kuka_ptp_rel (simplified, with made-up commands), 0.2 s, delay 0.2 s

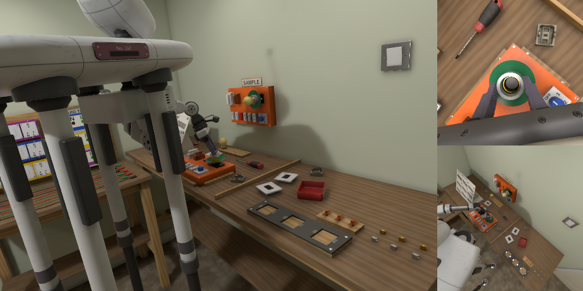R joints -88 112 89 138 69 55 -166, 582 26 115, 17 -30 -94, -87 -50 0, 44. Torso joints 644. Base. Camera -395 -673 465, 80 54 -26, 53 -84 -13

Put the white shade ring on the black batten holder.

PTP_REL {A1 0.02, A2 -0.16, A3 0.81, A4 0.15, A5 0.73, A6 -0.44, A7 -0.03}
GRIP(39.2)
